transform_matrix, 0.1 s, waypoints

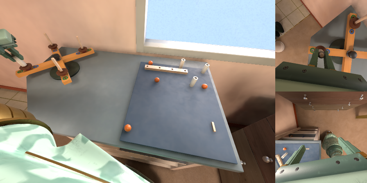R 389 -362 258, 0 0 -100, -84 -54 0, 110. L 262 721 143, 19 29 -94, 85 -53 0, 18. Base. Head 30 52. Camera 171 38 434, 53 31 -79, 50 -87 0
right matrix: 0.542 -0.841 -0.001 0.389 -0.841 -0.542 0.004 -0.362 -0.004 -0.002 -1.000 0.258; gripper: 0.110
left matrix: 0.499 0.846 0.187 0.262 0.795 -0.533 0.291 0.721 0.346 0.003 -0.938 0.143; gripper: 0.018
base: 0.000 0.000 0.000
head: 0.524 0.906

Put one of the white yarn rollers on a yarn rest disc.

right matrix: 0.541 -0.841 -0.001 0.390 -0.841 -0.541 0.004 -0.362 -0.004 -0.002 -1.000 0.258
left matrix: 0.505 0.842 0.189 0.262 0.791 -0.539 0.289 0.721 0.345 0.003 -0.939 0.143; gripper: 0.033
base: 0.000 0.000 0.001
head: 0.515 0.907
